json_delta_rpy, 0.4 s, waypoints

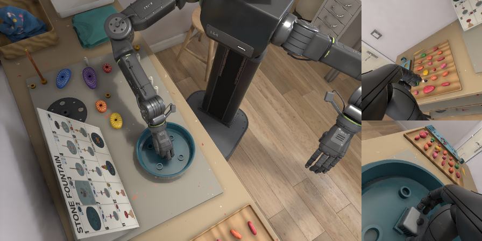R 524 7 48, 1 0 -100, 51 86 0, 47, tips 13 9 104, 20 69 106, 5 69 106, -9 34 53, -18 33 47. L 379 425 324, 0 0 -100, -100 0 0, 81, tips 13 10 103, 18 -89 104, 3 -90 105, -11 -90 102, -24 -88 86. Base. Camera 884 227 1068, -43 -21 -88, -55 83 7

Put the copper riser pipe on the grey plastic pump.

{"right": {"position": {"x": -4.3, "y": -44.0, "z": 45.1}, "rotation": {"roll": 1.5, "pitch": 2.7, "yaw": -14.8}, "grip": 1.00, "thumb": {"thumb_x": 0.0, "thumb_y": -17.6, "thumb_z": -0.4}, "index": {"index_x": 0.0, "index_y": 18.0, "index_z": -0.9}, "middle": {"middle_x": 0.0, "middle_y": 18.6, "middle_z": -0.4}, "ring": {"ring_x": 0.0, "ring_y": 0.0, "ring_z": 2.3}, "little": {"little_x": 0.0, "little_y": -0.1, "little_z": 1.9}}, "left": {"rotation": {"roll": 0.1, "pitch": -0.1, "yaw": 0.0}}}
